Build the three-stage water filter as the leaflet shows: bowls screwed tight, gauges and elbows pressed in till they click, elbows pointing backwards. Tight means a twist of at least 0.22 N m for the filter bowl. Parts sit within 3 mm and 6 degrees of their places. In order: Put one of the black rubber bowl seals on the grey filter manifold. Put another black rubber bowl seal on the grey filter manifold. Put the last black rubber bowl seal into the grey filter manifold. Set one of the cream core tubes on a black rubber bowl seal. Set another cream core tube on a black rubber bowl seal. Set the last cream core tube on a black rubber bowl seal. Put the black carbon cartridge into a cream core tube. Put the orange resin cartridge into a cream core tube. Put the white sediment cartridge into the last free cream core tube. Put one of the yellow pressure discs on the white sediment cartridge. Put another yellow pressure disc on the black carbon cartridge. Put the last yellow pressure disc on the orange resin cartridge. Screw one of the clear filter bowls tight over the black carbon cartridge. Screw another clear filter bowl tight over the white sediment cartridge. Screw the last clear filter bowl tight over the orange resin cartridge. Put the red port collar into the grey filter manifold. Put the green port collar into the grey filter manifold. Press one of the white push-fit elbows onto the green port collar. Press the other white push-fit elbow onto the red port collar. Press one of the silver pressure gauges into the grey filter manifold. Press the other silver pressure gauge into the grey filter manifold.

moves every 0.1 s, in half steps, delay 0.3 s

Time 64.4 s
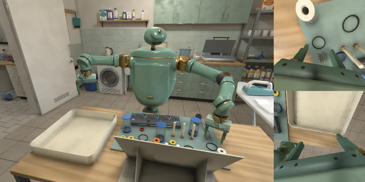C524 R418604468500600500402500478110e394561535 L603645399500600501420500560070e637577461

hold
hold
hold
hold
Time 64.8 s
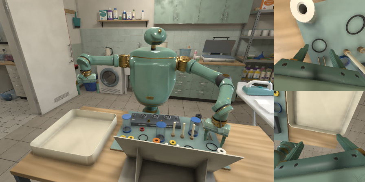C524 R418604468500600500402500478110e394561535 L603649398500600500420500559070e636579461

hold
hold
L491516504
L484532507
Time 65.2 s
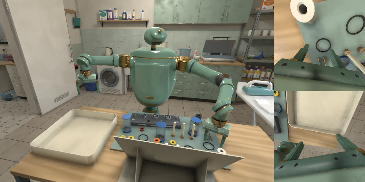C524 R418604468500600500402500478110e394561535 L603649398500600500420500559070e636579461

L488536506
L495528503
L500516502
hold
